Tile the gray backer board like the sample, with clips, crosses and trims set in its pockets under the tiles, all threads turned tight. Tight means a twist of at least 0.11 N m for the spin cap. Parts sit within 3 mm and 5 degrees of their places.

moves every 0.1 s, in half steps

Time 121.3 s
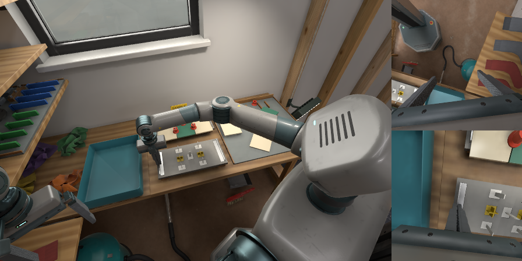C545 R440694388501600501597499522003e523624405 L407629284500600500424500435128e435561203

hold
hold
hold
R504498501500500502511
hold
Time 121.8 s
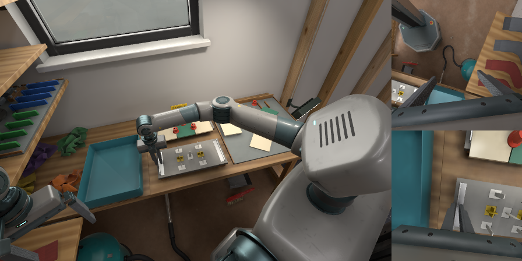C545 R440694388501600501598499522014e523624405 L407629284500600500424500435128e435561203

hold
hold
R501484498
R501458498
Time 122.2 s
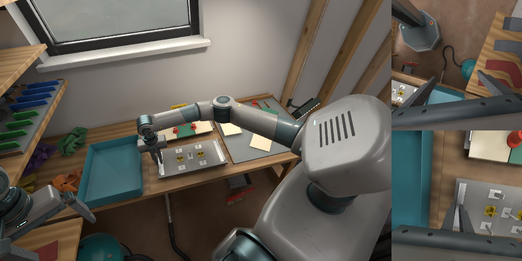C545 R440694388500600501598499522014e524624405 L407629284500600500424500435128e435561204

R504424499
R509392504
R529386518
R560406537498500500500
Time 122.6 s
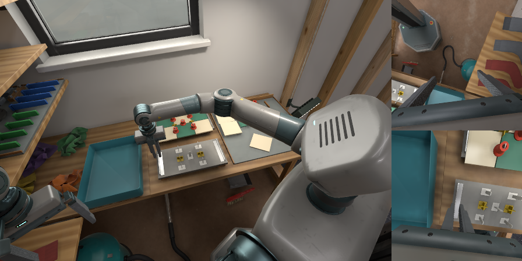C545 R442678389500600501598500522014e525616407 L407629284500600500424500435128e435561203

R590440559498500500540
R610472573498502500540
R619492579500502500540
R621502578500502498540
